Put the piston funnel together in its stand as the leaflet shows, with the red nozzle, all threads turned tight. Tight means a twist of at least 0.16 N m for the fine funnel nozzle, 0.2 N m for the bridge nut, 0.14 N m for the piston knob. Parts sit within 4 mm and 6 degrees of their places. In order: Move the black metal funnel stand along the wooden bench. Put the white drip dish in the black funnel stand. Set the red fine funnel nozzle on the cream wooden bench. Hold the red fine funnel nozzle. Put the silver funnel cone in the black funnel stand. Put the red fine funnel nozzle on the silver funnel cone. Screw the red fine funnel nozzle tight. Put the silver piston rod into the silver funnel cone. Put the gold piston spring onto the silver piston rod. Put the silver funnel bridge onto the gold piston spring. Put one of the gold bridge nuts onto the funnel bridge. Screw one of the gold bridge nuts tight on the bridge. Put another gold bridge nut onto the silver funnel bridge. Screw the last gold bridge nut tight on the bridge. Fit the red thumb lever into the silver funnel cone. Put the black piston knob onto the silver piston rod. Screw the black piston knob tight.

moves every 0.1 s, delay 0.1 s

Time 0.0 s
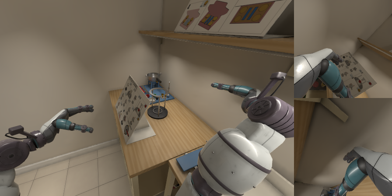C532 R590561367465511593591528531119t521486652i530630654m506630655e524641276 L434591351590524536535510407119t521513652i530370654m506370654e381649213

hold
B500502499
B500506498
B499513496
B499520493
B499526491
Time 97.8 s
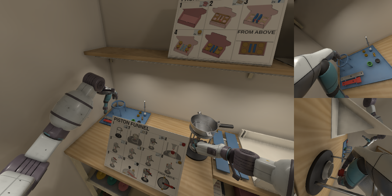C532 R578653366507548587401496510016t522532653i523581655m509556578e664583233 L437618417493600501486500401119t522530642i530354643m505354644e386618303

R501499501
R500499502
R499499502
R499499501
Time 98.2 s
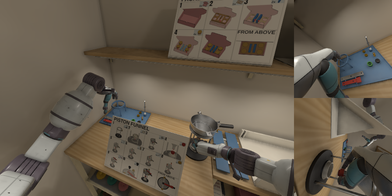C532 R578653366507548587401496510016t522533653i523581655m509556578e664583233 L437618417493600501486500401119t522530642i530354643m505354644e386618303

R499499500500501500500
R500499500500502500500
R500499500
R501499500500499500500
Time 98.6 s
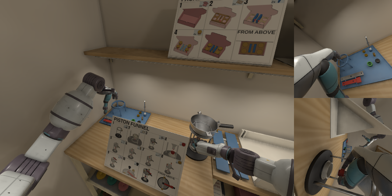C532 R578653366508548587401496512016t522533653i523581655m509556578e664583233 L437618417493600501486500401119t522530642i530354643m505354644e386618303

R501500500500495500500
R502499501500493500500
R502499501500492500500
R502500500500492500500
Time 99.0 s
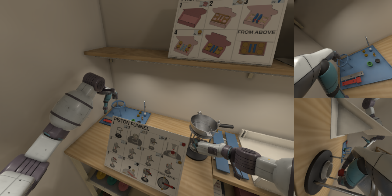C532 R578652366504548588400496507016t522533653i523581655m509556578e665580234 L437618417493600501486500401119t522530642i530354643m505354644e386618303

R501502500
R501503500
R500503500499499500500
R500503501
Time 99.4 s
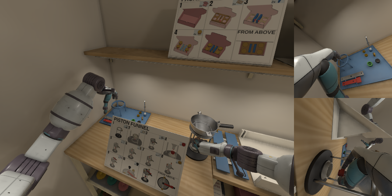C532 R578653366498548588400496500015t522533653i523581655m509556578e665577236 L437618417493600501486500401119t522530642i530354643m505354644e386618303

R500503501
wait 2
Rt501512498i502487497
Rt501504499i501496499
Rt500499500i500501500
hold
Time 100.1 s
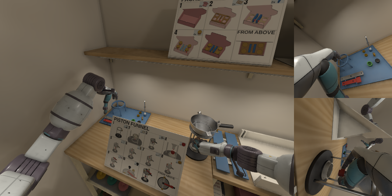C532 R578653366497548588400496499016t521532653i523582655m509556578e665577237 L437618417493600501486500401119t522530642i530354643m505354644e386618303

Rt500499500
Ri500501500
Rt501497500i500503500
Rt501496500
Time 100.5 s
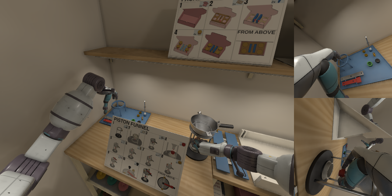C532 R578653366497548587400496499018t520531653i523584655m509556578e665577237 L437618417493600501486500401119t522530642i530354643m505354644e386618303

hold
Rt501496500
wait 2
R501501498t502496500
R501500495
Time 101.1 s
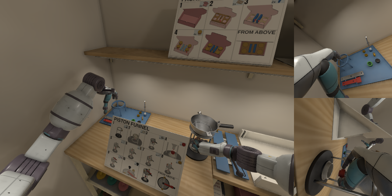C532 R578653366498549587400496499021t521530653i523586655m509556578e666577237 L437618417493600501486500401119t522530642i530354643m505354644e387618303

R499500487
R496499479t501496501
R494499471t500499501m500500501
R492499467t499503500m500499506
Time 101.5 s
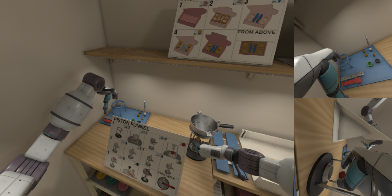C532 R577653361497549587400496499025t523526653i523586655m509556578e666577233 L437618417493600501486500401119t522530642i530354643m505354644e386618303

R492500467t499504500m500498509
R492500469m500498509
R494500475m500500507
R496500482t500501500m500500503
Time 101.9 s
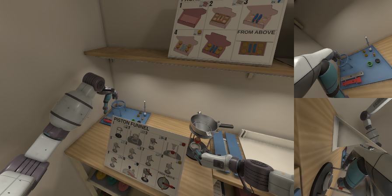C532 R574653348497549587400496499021t522529653i523586655m509554587e667578222 L437618417493600501486500401119t522530642i530354643m505354644e386618303

R498500490m500500503
Rm500500503
hold
hold
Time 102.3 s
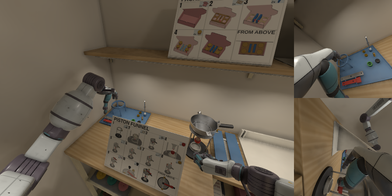C532 R573653343497549587400496499020t522529653i523586655m509554591e667578218 L437618417493600501486500401119t522530642i530354643m505354644e386618303

Ri500501500
Rt499493501i500510501m499501506
Rt499478502i500523502m498512535
Rt500469501i504535500m496544557
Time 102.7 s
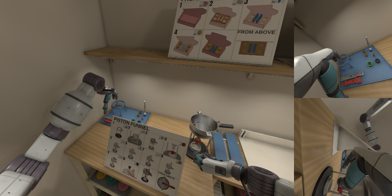C532 R573653343497549587400496499027t521526654i523592656m508554597e667578218 L437618417493600501486500401119t522530642i530354643m505354644e386618303

Rt501468498i505528498m498572551
Rt501476496i507520496m499564525
Rm501531504
Rm500512499
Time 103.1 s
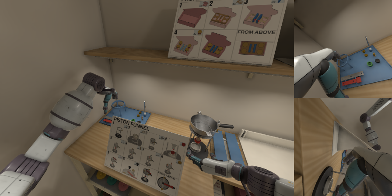C532 R573653343497549587400496499113t522490653i529623655m506624655e667578218 L437618417493600501486500401119t522530642i530354643m505354644e386618303

Rm500504500
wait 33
Rt500503501i500503499
R501500500499502502500t500510502i500499500m500496500
R503500500497504504500t500513502i500496500m500493500
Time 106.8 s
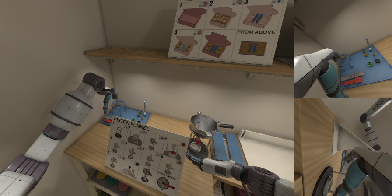C532 R573653343497549587400496499119t522487652i530625655m506630655e667578218 L437618417493600501486500401119t522530642i530354643m505354644e386618303

R506501500494508507500t499513501i500493499m500490500
R509500502493511509500t499511500i500496498m500489500
R510500502492513510500t500509500m500489500
R511499502491514511500t500509500i500497499m500489500
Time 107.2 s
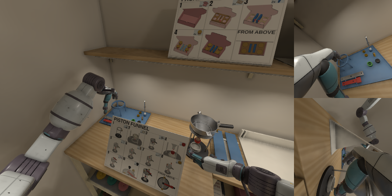C532 R576653343501555584401487510095t521502654i530616656m506620654e667581215 L437618417493600501486500401119t522530642i530354643m505354644e386618303

R510499501491514511500t500510500i500493500m500489500
R510499500491513511500t500509500i500490500m500489500
R510498500492512511500t500508500i500489500m500489500
R510497500492512512500t500508500i500489500m500489500
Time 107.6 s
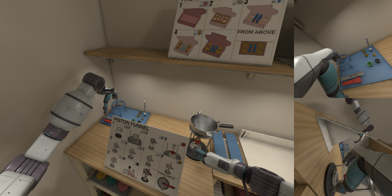C532 R580654343507566575408475530073t521514654i530609655m506606654e666583211 L437618417493600501486500401119t522530642i530354643m505354644e386618303

R509497498492512513500t500508500i500489500m500489500
R509497497493511514500t500507500i500489500m500495500
R509496496493511515500t500502500i500495500m500496500
R509495495493511515500t500498500i500499500m500499500
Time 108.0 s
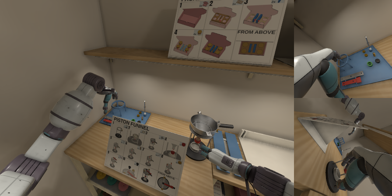C532 R584653342505575566420463548051t521523654i530595655m506593655e666584207 L437618417493600501486500401119t522530642i530354643m505354644e386618303

R509494496494511514500t500503499i500498500m500497500
R508495496494510514500t500501500i500498500m500499500
R508496496493510515500t500505499i500497499m500499499
R508495496494510515500t500501500i500499500m500501500
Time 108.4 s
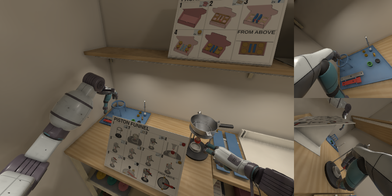C532 R588651340498582558438454563046t521524653i530592655m506591654e665586201 L437618417493600501486500401119t522530642i530354643m505354644e386618303

R508496497494510515500t500499500
R508496497494510516500t500499500
R509495498494510516500t500499500
R508496498495510515500
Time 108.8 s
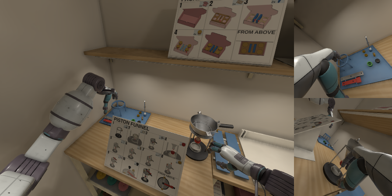C532 R591649338487585551459448575046t521525653i530591655m506591654e664587195 L437618417493600501486500401119t522530642i530354643m505354644e386618303

R507496499495510515500
R507497500494510515500
R507497502494510516500
R507498503495510516500
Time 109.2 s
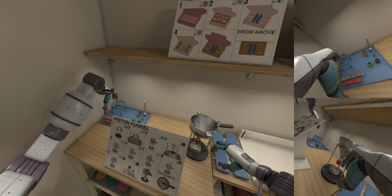C532 R593647337475585547481448583046t521525653i530591655m506591654e661591190 L437618417493600501486500401119t522530642i530354643m505354644e386618303

R506500503496510516500
R506500504496510516500
R505501505495510516500
R505500507495510516500
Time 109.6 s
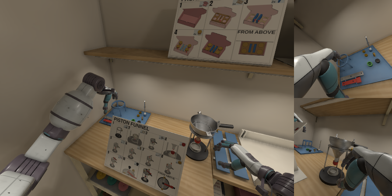C532 R595647338462580546505453588046t521525653i530591655m506591654e658597186 L437618417493600501486500401119t522530642i530354643m505354644e386618303

R505502508496510516500
R506503509496510516500
R505504509496510516500
R505504510496511515500
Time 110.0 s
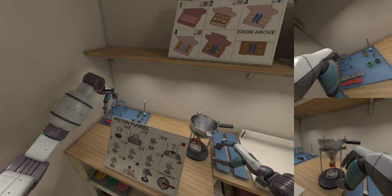C532 R597647342450573547528462588046t521525653i530591655m506591654e653607185 L437618417493600501486500401119t522530642i530354643m505354644e386618303

R504506511496511515500
R504507511496511516500
R504508512497510516500
R504508513497510516500
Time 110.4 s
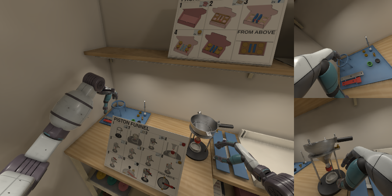C532 R599649346441563551548476585046t521525653i530591655m506591654e644620185 L437618417493600501486500401119t522530642i530354643m505354644e386618303

R504508514497511516500
R502508514497511515500
R497507514497509512500
R492505514498506509500
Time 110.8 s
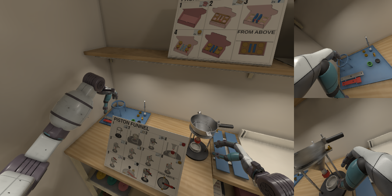C532 R600652352436551557563493577046t521525653i530591655m506591654e633634187 L437618417493600501486500401119t522530642i530354643m505354644e386618303

R489503512499504505500
R490502508
R494500504
R498500501500500500500
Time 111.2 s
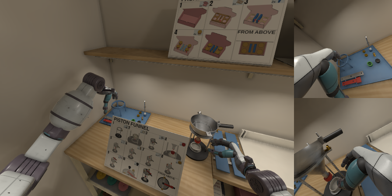C532 R596653357435547560568500573046t521525653i530591655m506591654e624643191 L437618417493600501486500401119t522530642i530354643m505354644e386618303

R500500500
hold
hold
Re488509500
Re477517501
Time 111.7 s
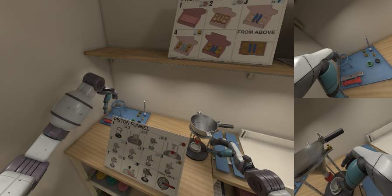C532 R596653357435547560568500573046t521525653i530591655m506591654e623643191 L437618417493600501486500401119t522530642i530354643m505354644e386618303

Re470521502
Re469520503
Re467520504
Re466520506
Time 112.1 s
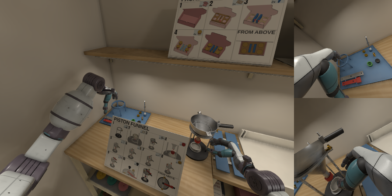C532 R596653357435547560568500573046t521525653i530591655m506591654e613651192 L437618417493600501486500401119t522530642i530354643m505354644e386618303

Re465520507
Re464519509
Re464517510
Re474511508
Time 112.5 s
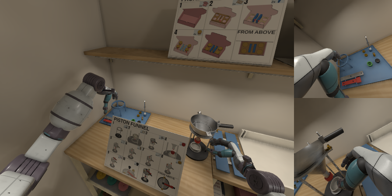C532 R596653357435547560568500573046t521525653i530591655m506591654e599658195 L437618417493600501486500401119t522530642i530354643m505354644e386618303

hold
hold
hold
R497500502
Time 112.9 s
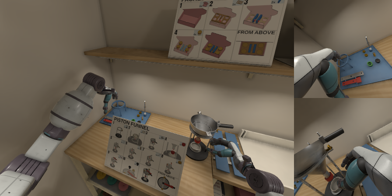C532 R596653357435547560568500573046t521525653i530591655m506591654e592661197 L437618417493600501486500401119t522530642i530354643m505354644e386618303

R493500505
R487500508
R484501510
R483501512
